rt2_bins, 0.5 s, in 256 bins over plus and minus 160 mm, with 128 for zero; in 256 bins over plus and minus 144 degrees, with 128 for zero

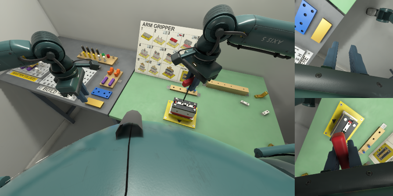R 370 -197 229, 0 0 -100, 94 35 0, 17. L 399 211 182, 0 0 -100, -100 -1 0, 24. Base. Head -6 55. Camera 101 -8 557, 57 -6 -82, -11 -99 0

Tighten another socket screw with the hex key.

0 129 148 124 128 128 175 255 128 128 128 128 128 128 199 128 128 128 128 128
